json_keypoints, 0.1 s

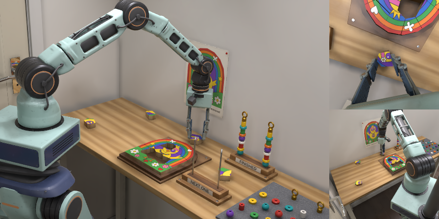R 498 -390 41, 0 0 -100, -17 99 0, 43. Base. Camera -1116 -807 848, 87 30 -39, 34 -94 4
{"arm": {"points": [497.7, -389.3, 160.6, 503.1, -420.6, 40.7, 492.4, -358.6, 40.5]}, "base": [0.0, 0.0, 0.000]}

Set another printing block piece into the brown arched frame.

{"arm": {"points": [497.7, -389.3, 163.6, 502.7, -418.2, 43.7, 492.8, -361.0, 43.5]}, "base": [-0.1, 0.2, 0.000]}
